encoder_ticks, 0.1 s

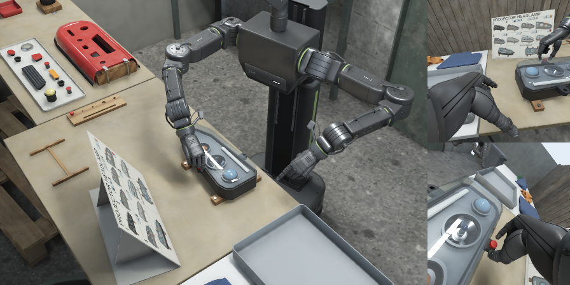R joints 95 8 -97 57 114 -51 -24, 619 79 88, -1 4 -100, 39 92 4, 15, tips 13 20 105, 13 59 106, 6 36 62, -9 34 53, -19 33 47. L joints 129 90 -127 109 108 -46 23, 483 342 119, 0 -55 -84, -100 1 0, 60, tips 13 11 103, 13 -87 104, 5 -37 62, -8 -33 56, -18 -32 50. Torso joints 630. Base. Camera 1528 933 1311, -56 -49 -67, -64 77 -3
3126,2139,945,2699,3341,1469,1773,15,13,20,105,13,59,106,6,36,62,-9,34,53,-19,33,47,3517,3073,602,3293,3278,1522,2315,60,13,11,103,13,-87,104,5,-37,62,-8,-33,56,-18,-32,50,630,0,0,2048

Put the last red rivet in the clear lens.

3153,2141,957,2700,3348,1443,1783,16,13,19,105,13,60,106,6,37,61,-9,34,54,-18,33,48,3517,3074,602,3293,3278,1522,2315,60,13,11,103,13,-89,104,5,-37,62,-9,-34,56,-18,-32,50,630,0,0,2048
